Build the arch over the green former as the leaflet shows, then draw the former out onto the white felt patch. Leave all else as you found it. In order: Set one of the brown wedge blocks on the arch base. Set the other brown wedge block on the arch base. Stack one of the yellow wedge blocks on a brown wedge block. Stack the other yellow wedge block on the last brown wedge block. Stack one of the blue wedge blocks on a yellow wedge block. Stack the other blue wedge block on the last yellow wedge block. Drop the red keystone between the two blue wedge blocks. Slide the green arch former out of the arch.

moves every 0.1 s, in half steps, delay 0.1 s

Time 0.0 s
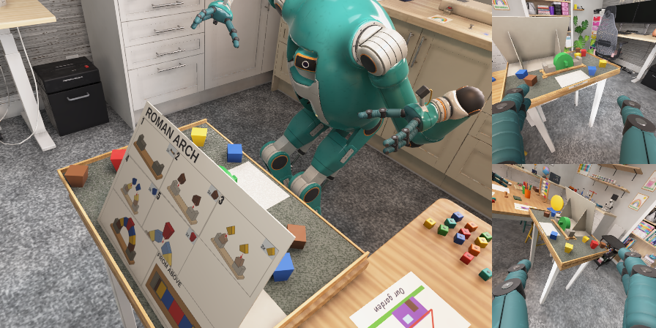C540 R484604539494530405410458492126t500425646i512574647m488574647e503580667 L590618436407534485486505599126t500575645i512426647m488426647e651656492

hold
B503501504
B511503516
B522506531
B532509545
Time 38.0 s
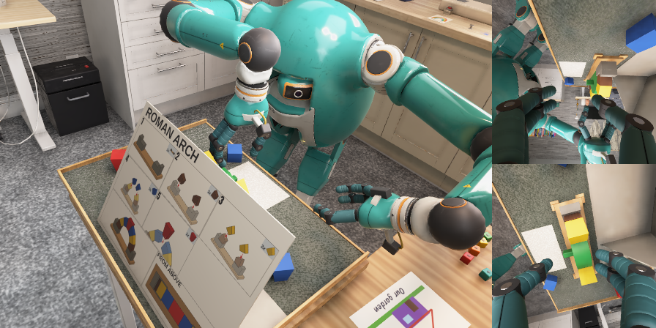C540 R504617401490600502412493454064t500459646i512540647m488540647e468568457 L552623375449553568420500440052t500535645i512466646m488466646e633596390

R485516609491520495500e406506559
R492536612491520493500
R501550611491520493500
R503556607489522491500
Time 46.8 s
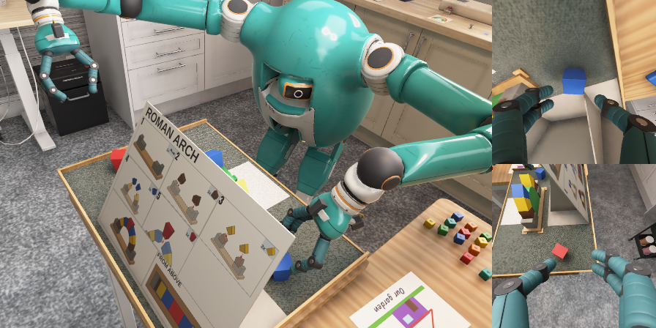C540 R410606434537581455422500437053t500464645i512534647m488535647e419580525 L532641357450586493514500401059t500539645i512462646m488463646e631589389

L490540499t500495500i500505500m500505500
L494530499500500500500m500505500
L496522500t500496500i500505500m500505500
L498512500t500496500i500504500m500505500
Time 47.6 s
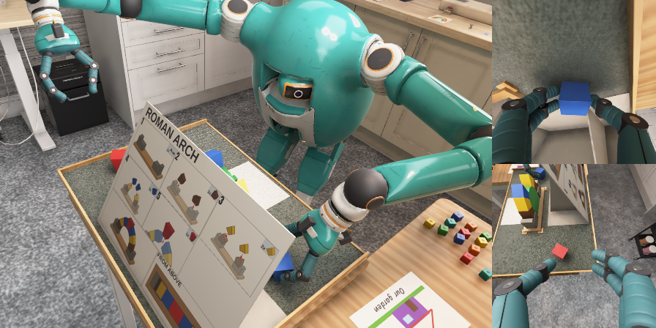C540 R410606434537581455422500437053t500464645i512534647m488535647e419580525 L529651357450586493514500401038t500529645i512473646m488474646e628594388

Lt500501500i500504500m500499500
Lt500496499i500502499m500503499
Lt500489497i500505498m500508498
Lt500483495i500509497m500512497
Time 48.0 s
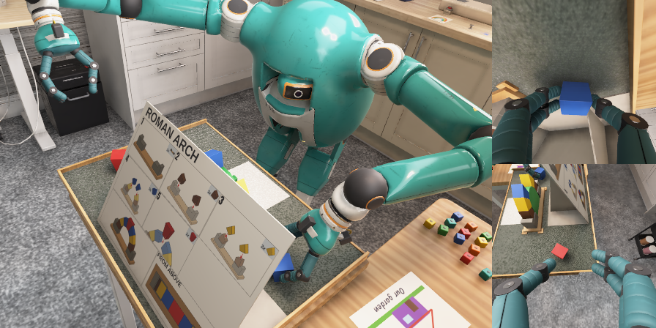C540 R410606434537581455422500437053t500464645i512534647m488535647e419580525 L529651357450586493514500401037t500529645i512475646m488474646e628594388

Li500510498
L502498500m500512497
Lt500486496
L500500500
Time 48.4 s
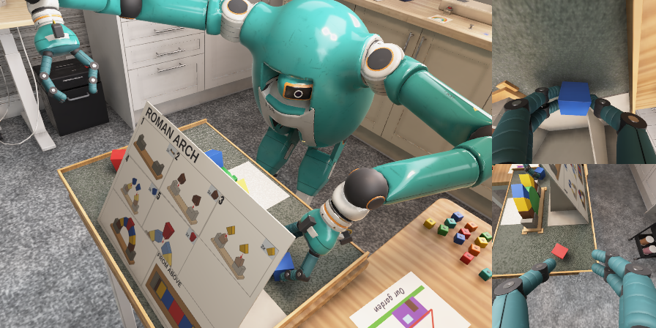C540 R410606434537581455422500437053t500464645i512534647m488535647e419580525 L529651357450586493514500401035t500527645i512475646m488475646e628594388

hold
L500490500500502500500
L500472500502504500500
L496454503501512504500
L488438513503524510500
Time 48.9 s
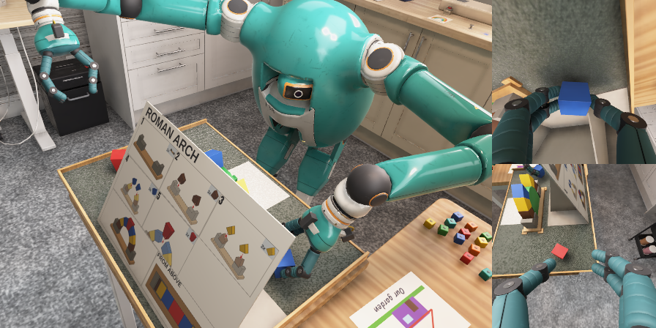C540 R410606434537581455422500437053t500464645i512534647m488535647e419580525 L529647357450586495512501401035t500527645i512475646m488475646e628593388

L477426525504536515500
L465418540506546519500
L455420553507550521500
L448426560507550521500
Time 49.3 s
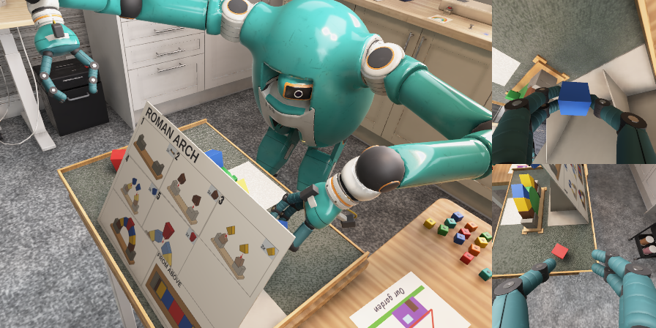C540 R410606434537581455422500437053t500464645i512534647m488535647e419580525 L523631364441580514482504402035t500527645i512475646m488475646e627591387

L444434566507550521500
L443446574509550521500e444518483
L442462578509548521500e437522484
L442482578510546519500
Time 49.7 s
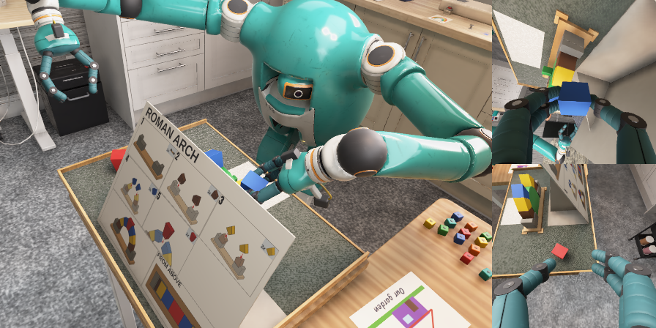C540 R410606434537581455422500437053t500464645i512534647m488535647e419580525 L512617380440568542446504416035t500527645i512475646m488475646e616595383

L449504570508540517500
L461520556506534515500
L473530537505524511500
L488538519503512506500
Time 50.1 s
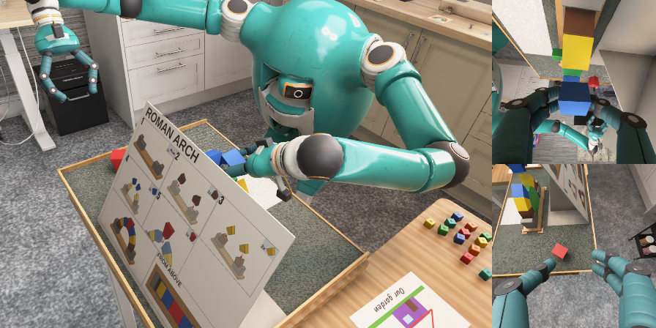C540 R410606434537581455422500437053t500464645i512534647m488535647e419580525 L502618395447558562424501435035t500527645i512475646m488475646e603602382

L497532506502504502500
L500516502
hold
hold
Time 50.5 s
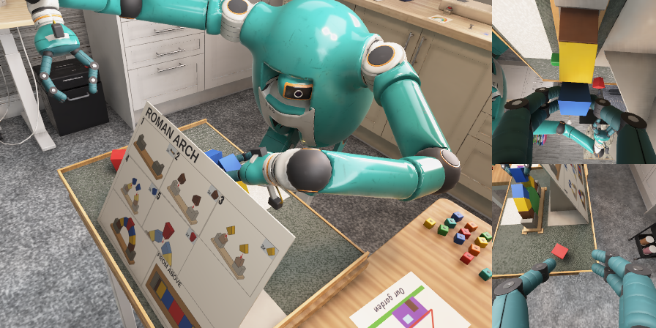C540 R410606434537581455422500437053t500464645i512534647m488535647e419580525 L501623397448556564422500437035t500527645i512475646m488475646e601606382

hold
L500512500500502500500
L502522500500504498500i500511497
L502524500500504498500
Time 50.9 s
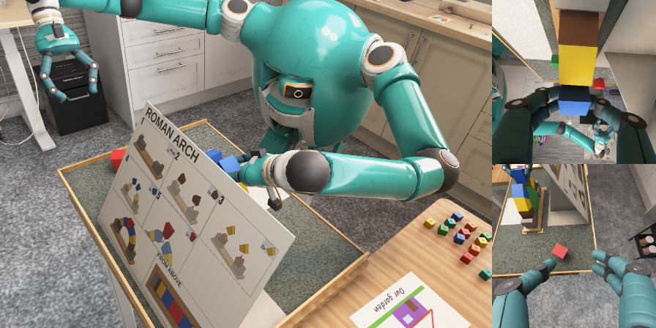C540 R410606434537581455422500437053t500464645i512534647m488535647e419580525 L501625397449557565421500438035t500527645i512475646m488475646e601607382

L500518498
L500514498
L500510500
hold
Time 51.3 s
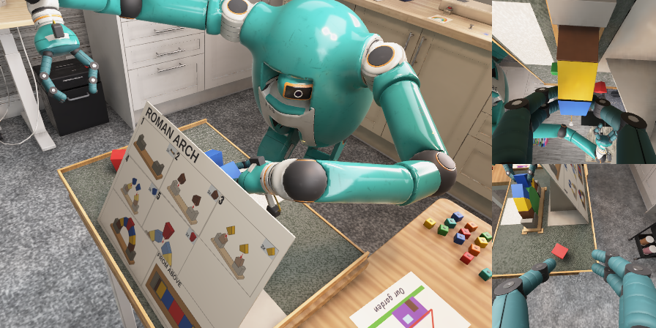C540 R410606434537581455422500437053t500464645i512534647m488535647e419580525 L501629396450557566421501439035t500527645i512475646m488475646e600608383

hold
Lt500489498i500508498m500509498
L500500500t500496499i500503499m500503499
Lt500501500i500499500m500499500
Lt500502500i500498500m500498500
Lt500503500i500497500m500497500
Lt500504500i500496500m500496500
Lt500512500i500487500m500487500
L500496500
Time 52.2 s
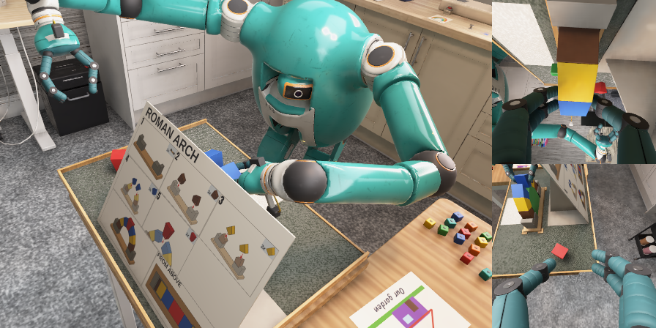C540 R410606434537581455422500437053t500464645i512534647m488535647e419580525 L502629396450557566421501439042t500531645i512472646m488472646e600609383

L505484495496502501500
L509468491491508505500
L508456499485516510500
L507450511476524515500
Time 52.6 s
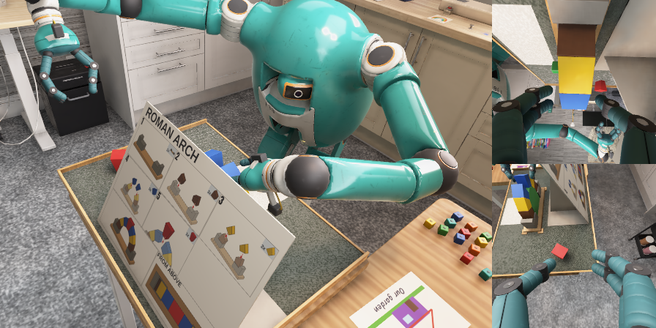C540 R410606434537581455422500437053t500464645i512534647m488535647e419580525 L502625396451558565419497441063t500541645i512461646m488460646e600607382

L504444533467530522500
L500446550461532525500
L492452562459532525500
L482460568459530525500
